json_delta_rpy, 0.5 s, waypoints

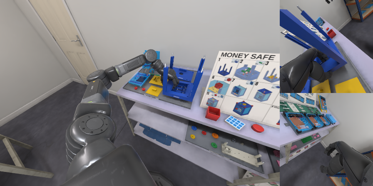R 515 -353 137, 1 -3 -100, 73 -69 2, 44, tips 15 17 124, 23 76 125, 6 77 125, -10 40 66, -22 39 60. L 509 378 72, 13 -6 -99, -45 89 -11, 38, tips 15 -21 124, 24 -73 125, 6 -74 125, -10 -43 56, -22 -42 51. Base. Head 55 38. Camera 120 71 477, 35 65 -68, 81 -57 -13

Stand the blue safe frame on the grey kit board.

{"right": {"position": {"x": 0.4, "y": 0.5, "z": 0.0}, "rotation": {"roll": -0.4, "pitch": 0.5, "yaw": 0.0}, "thumb": {"thumb_x": 0.1, "thumb_y": -0.1, "thumb_z": 0.0}, "index": {"index_x": 0.0, "index_y": -0.1, "index_z": 0.0}, "middle": {"middle_x": 0.0, "middle_y": -0.4, "middle_z": 0.0}, "ring": {"ring_x": 0.0, "ring_y": 0.0, "ring_z": 0.2}, "little": {"little_x": 0.2, "little_y": 0.0, "little_z": 0.0}}, "left": {"position": {"x": -0.3, "y": -3.5, "z": -17.5}, "rotation": {"roll": -0.7, "pitch": 0.0, "yaw": -0.3}, "grip": 0.24, "thumb": {"thumb_x": 4.4, "thumb_y": -40.1, "thumb_z": -16.1}, "index": {"index_x": -2.0, "index_y": 21.5, "index_z": -6.1}, "middle": {"middle_x": -0.5, "middle_y": 21.6, "middle_z": -8.7}, "ring": {"ring_x": -0.1, "ring_y": -0.2, "ring_z": -0.2}, "little": {"little_x": 0.3, "little_y": 0.0, "little_z": 0.0}}, "base": {"forward": -0.1, "left": -0.2, "turn_left": 0.0}, "head": {"pan": -0.1, "tilt": 0.0}}
